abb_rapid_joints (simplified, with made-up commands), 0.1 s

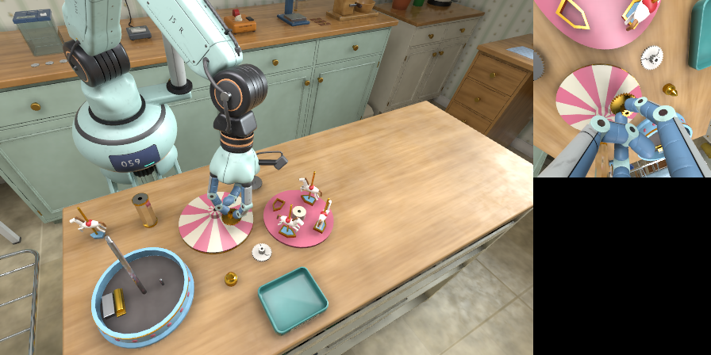R joints -25 24 96 -22 49 87, 487 173 76, 15 -16 -97, 66 -72 22, 20, tips 0 28 101, 12 6 147, -12 5 147. Torso joints 225. Base. Camera 842 59 548, -62 33 -71, 45 89 3
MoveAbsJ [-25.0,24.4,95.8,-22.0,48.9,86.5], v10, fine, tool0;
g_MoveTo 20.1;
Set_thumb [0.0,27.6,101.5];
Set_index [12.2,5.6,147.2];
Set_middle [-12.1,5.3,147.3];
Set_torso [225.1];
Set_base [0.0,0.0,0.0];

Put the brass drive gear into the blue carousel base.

MoveAbsJ [-19.3,24.5,94.3,-21.4,49.7,86.4], v400, fine, tool0;
g_MoveTo 5.3;
Set_thumb [0.0,27.5,101.5];
Set_index [7.1,4.2,145.3];
Set_middle [-6.8,4.2,145.4];
Set_base [0.0,0.2,0.0];
